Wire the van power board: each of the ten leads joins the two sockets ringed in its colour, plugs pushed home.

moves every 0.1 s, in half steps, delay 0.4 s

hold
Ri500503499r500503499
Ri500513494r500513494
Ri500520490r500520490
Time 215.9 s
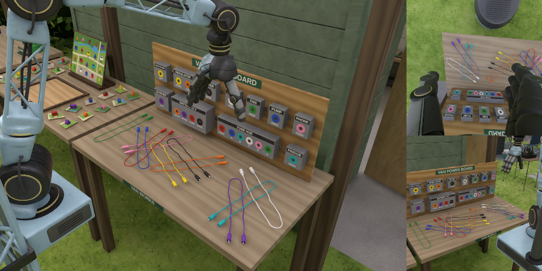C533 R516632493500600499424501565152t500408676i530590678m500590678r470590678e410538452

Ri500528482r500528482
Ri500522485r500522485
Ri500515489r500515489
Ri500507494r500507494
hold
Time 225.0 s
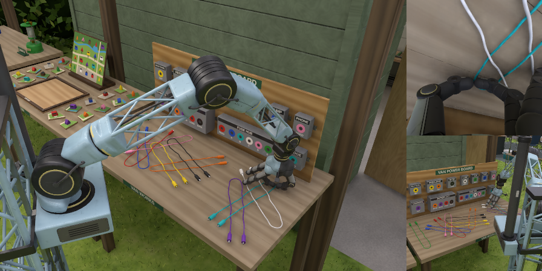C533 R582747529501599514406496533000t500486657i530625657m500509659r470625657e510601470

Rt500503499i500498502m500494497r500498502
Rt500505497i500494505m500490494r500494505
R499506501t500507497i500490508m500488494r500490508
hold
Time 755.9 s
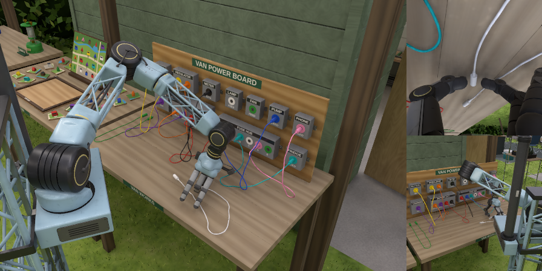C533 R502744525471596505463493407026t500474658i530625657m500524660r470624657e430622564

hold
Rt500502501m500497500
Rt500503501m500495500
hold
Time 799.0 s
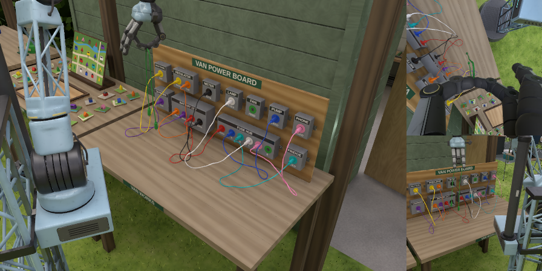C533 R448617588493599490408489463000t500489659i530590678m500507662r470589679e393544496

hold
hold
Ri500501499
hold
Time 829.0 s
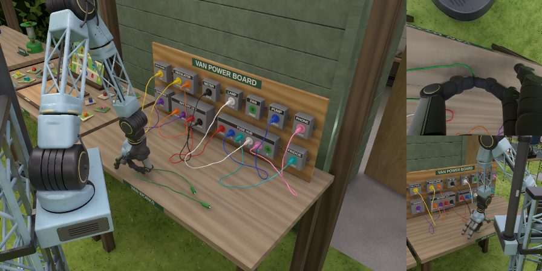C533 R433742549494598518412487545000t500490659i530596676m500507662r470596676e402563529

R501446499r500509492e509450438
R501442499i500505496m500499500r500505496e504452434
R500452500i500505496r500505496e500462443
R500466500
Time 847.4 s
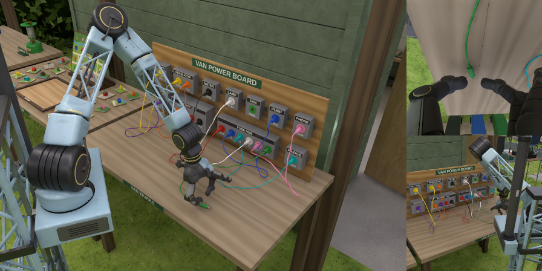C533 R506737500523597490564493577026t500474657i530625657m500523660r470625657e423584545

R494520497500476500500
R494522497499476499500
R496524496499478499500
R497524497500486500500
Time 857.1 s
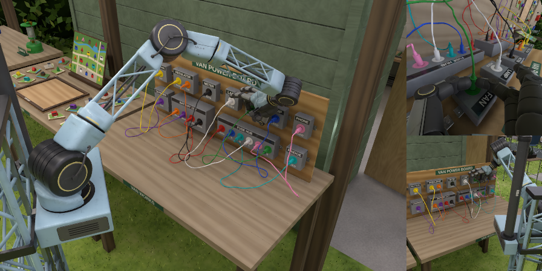C533 R554682575461566565449426544006t500482658i530594677m500511660r470593677e475589521

Rt500499500
Rt500499499m500501499
R493500495t500496500m500503500
R480500478t500495499i500513493m500507499r500512494
R462498456t500495500i500521489m500507499r500517491
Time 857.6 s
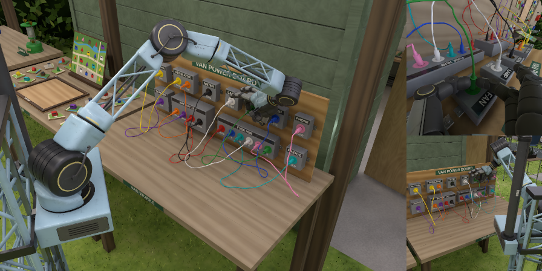C533 R554682575461566565449426544008t500481658i530593677m500513661r470593677e475589521

R444494432t500499500i500520488m500504499r500522488
R433488415i500516490m500502500r500519488
R439470404t500497500i500513490m500504500r500514490
R445456398496500498500t500498500i500510492r500509493
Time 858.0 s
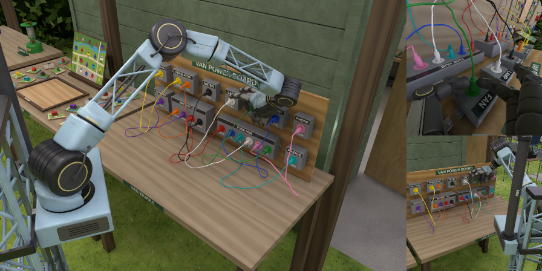C533 R552682574461566565449426544014t500478658i530595676m500516661r470595676e474588521

R437452404489498491500i500506495
R426460424482498484500
R429480464477498481500r500502498e405428464
R441500494474498480500e411444476
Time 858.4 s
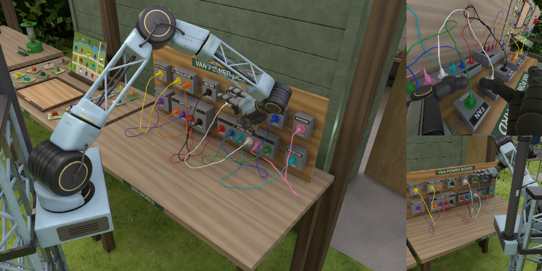C533 R539679557462565565449426544021t500476657i530618662m500521660r470619662e466576516

R447510510475498479500
R444508510475498479500r500503497
R447508510475498479500
R453510511478498479500
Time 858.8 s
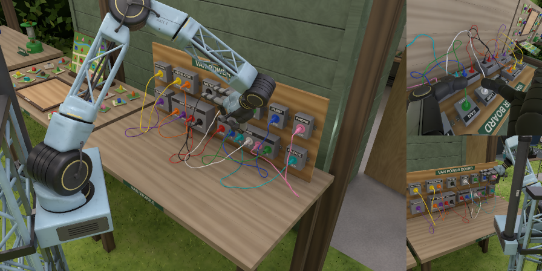C533 R526672542469575559442436551026t500474657i530625657m500524660r470622659e449559507

R454512515480500481500
R454510515481500482500
R455510514480500483500
R455512514480500483500
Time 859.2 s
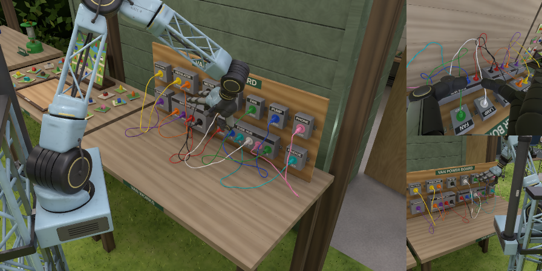C533 R515674543481588545433456559026t500474657i530624657m500524660r470622659e431551504

R454512515481500482500
R454512515482500484500
R454512515484500485500
R453512516484500485500
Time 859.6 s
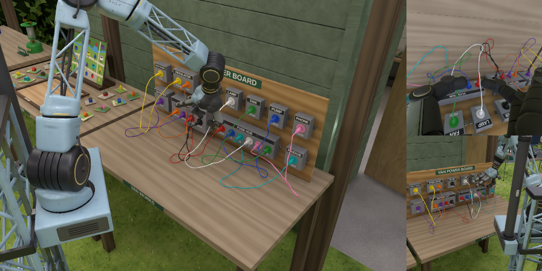C533 R506677546494595532428474564026t500474658i530624657m500524660r470622659e416547502

R444514519486500488500
R435516518492500494500
R445514517
R461510511
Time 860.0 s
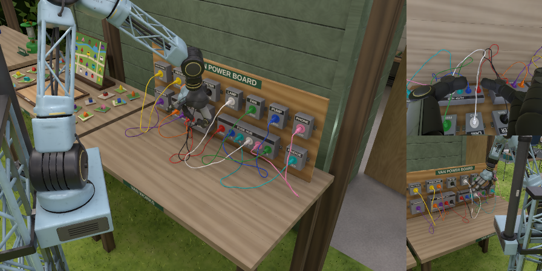C533 R496679549505598519426491566026t500474658i530624657m500524660r470622659e403546502

R478506506500500500500
R491502502
hold
hold
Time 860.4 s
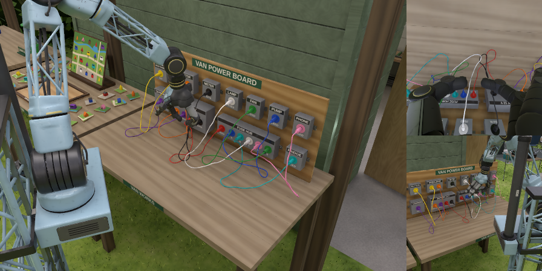C533 R484682553511598513425500567026t500474658i530624657m500524660r470622659e391547503

hold
hold
hold
hold
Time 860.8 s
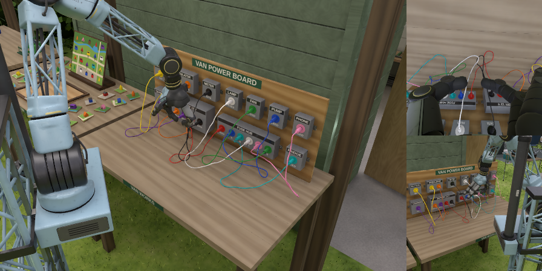C533 R482683554512598513426500567026t500474658i530624657m500524660r470622659e389547503

hold
hold
hold
hold
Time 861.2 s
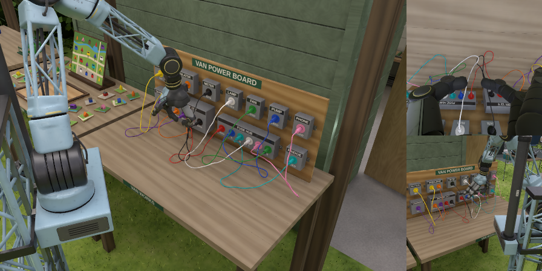C533 R482683554511598513425500567026t500474658i530624657m500524660r470622659e390547503

hold
hold
hold
hold
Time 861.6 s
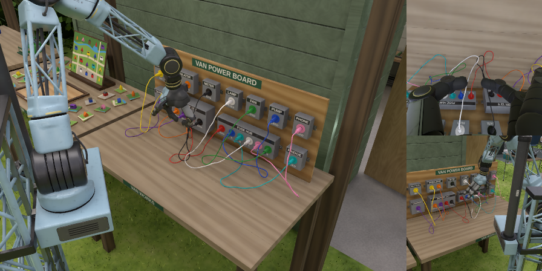C533 R482683554511598513425500567026t500474658i530624657m500524660r470622659e390547503

done
